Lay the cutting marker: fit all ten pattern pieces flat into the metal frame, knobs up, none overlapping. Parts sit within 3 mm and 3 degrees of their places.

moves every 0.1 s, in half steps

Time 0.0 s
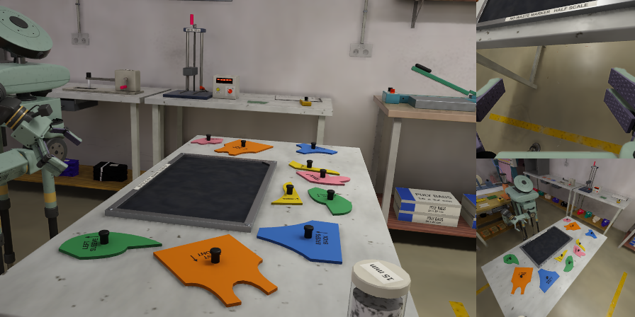C515 R388575526572566522498534406120e294605538

hold
R500496500
R500484500e500484500
R500468500e500468500
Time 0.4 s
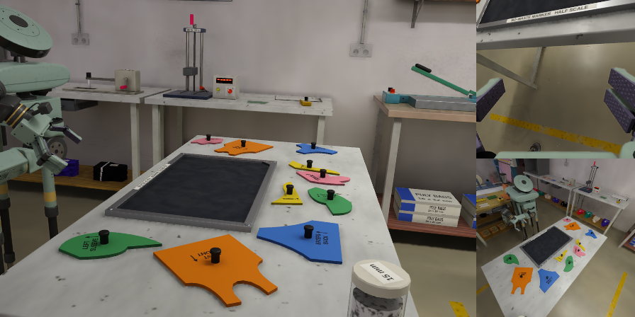C515 R388572526572566522498534406120e294604538

R500454500e500456500
R500446500e502446500
R500448500e500448500
R500452500e500454500
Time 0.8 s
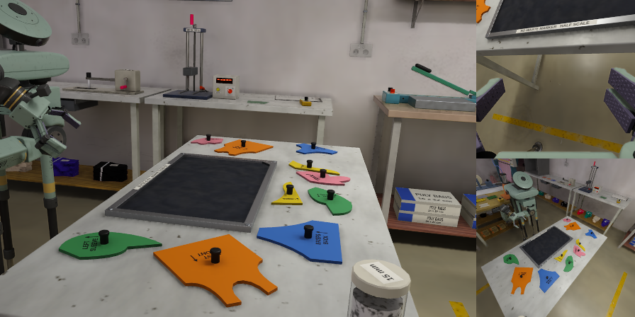C515 R388561526572566522498534406120e294593538

R500456500e500456500
R500456500e500456500
R500460500e500458500
R500460500e500460500
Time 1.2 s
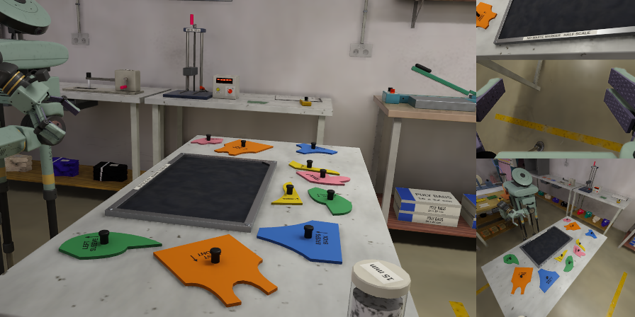C515 R388552526572566522498534406120e294584538

R500460500e500460500
R500468500e498468502
R500484500e496480502
Re496496502
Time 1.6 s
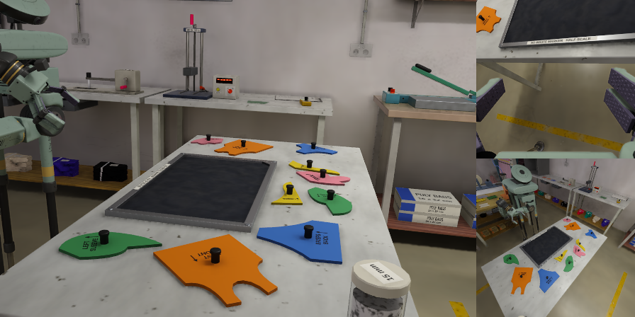C515 R388547526572566522498534406120e294577538

hold
hold
hold
B504498500
B513495500
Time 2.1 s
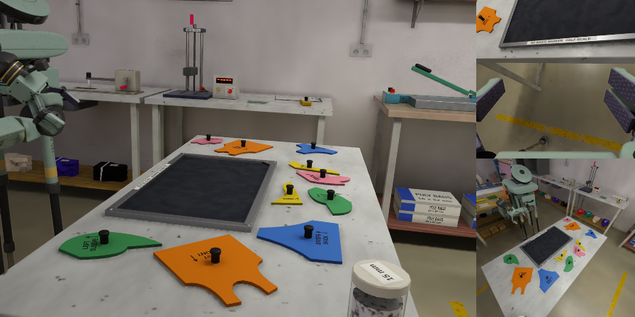C515 R388547526572566522498534406120e294577538

B525490500
B536486500
B545482500
B553479500
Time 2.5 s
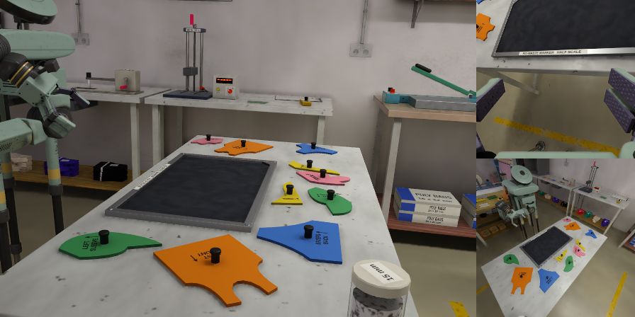C515 R397547519572566522498533406120e305577529

B558477500
B562475500
B563475500
B561476500
